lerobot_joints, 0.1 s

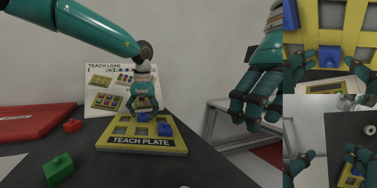R joints 111 74 -98 122 -76 72 137, 382 -202 145, 0 2 -100, -32 95 2, 56, tips 0 -37 145, 12 36 147, -12 35 147. L joints 102 32 -96 74 -86 66 154, 559 34 51, 17 0 -98, -1 100 -1, 56, tips 0 37 146, 12 -36 147, -12 -36 147. Torso joints 481. Base. Head 5 15. Camera 201 8 235, 96 8 -26, 9 -100 0
{"right_j1.pos": 110.6, "right_j2.pos": 73.8, "right_j3.pos": -97.6, "right_j4.pos": 121.9, "right_j5.pos": -75.8, "right_j6.pos": 72.2, "right_j7.pos": 137.4, "right_grip.pos": 44, "right_thumb_x.pos": 0.0, "right_thumb_y.pos": -36.9, "right_thumb_z.pos": 145.3, "right_index_x.pos": 11.5, "right_index_y.pos": 36.1, "right_index_z.pos": 147.1, "right_middle_x.pos": -11.5, "right_middle_y.pos": 35.3, "right_middle_z.pos": 146.5, "left_j1.pos": 101.7, "left_j2.pos": 31.5, "left_j3.pos": -96.2, "left_j4.pos": 73.9, "left_j5.pos": -86.2, "left_j6.pos": 65.9, "left_j7.pos": 154.0, "left_grip.pos": 44, "left_thumb_x.pos": 0.0, "left_thumb_y.pos": 37.1, "left_thumb_z.pos": 145.6, "left_index_x.pos": 11.5, "left_index_y.pos": -36.0, "left_index_z.pos": 146.5, "left_middle_x.pos": -11.5, "left_middle_y.pos": -36.1, "left_middle_z.pos": 146.5, "t1.pos": 480.9, "forward.pos": 0.0, "left.pos": 0.0, "turn_left.pos": 0.0, "pan.pos": 5.0, "tilt.pos": 15.0}

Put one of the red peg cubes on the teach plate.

{"right_j1.pos": 110.6, "right_j2.pos": 73.8, "right_j3.pos": -97.6, "right_j4.pos": 121.9, "right_j5.pos": -75.8, "right_j6.pos": 72.2, "right_j7.pos": 137.5, "right_grip.pos": 44, "right_thumb_x.pos": 0.0, "right_thumb_y.pos": -37.2, "right_thumb_z.pos": 145.3, "right_index_x.pos": 11.5, "right_index_y.pos": 36.4, "right_index_z.pos": 147.1, "right_middle_x.pos": -11.5, "right_middle_y.pos": 35.7, "right_middle_z.pos": 146.5, "left_j1.pos": 104.0, "left_j2.pos": 33.9, "left_j3.pos": -95.0, "left_j4.pos": 76.0, "left_j5.pos": -84.6, "left_j6.pos": 68.2, "left_j7.pos": 153.7, "left_grip.pos": 48, "left_thumb_x.pos": 0.0, "left_thumb_y.pos": 39.5, "left_thumb_z.pos": 145.6, "left_index_x.pos": 11.5, "left_index_y.pos": -37.7, "left_index_z.pos": 146.5, "left_middle_x.pos": -11.5, "left_middle_y.pos": -37.7, "left_middle_z.pos": 146.5, "t1.pos": 481.1, "forward.pos": -0.1, "left.pos": 0.2, "turn_left.pos": 0.0, "pan.pos": 5.0, "tilt.pos": 15.0}
